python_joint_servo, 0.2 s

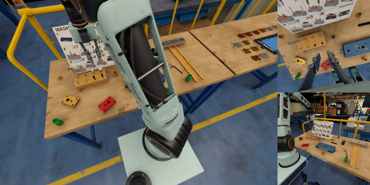R joints -34 25 -20 89 9 68 13, 512 170 210, 0 0 -100, 0 -100 0, 30. Torso joints 384. Base. Camera -15 111 626, 50 -18 -85, -34 -94 0
arm.servo_j([-0.595, 0.429, -0.344, 1.559, 0.155, 1.179, 0.222])
arm.gripper.move(0.030)
torso.move(0.384)
base.move(0.000, 0.000, 0.000)

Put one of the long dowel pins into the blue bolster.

arm.servo_j([-0.642, 0.509, -0.315, 1.477, 0.168, 1.176, 0.302])
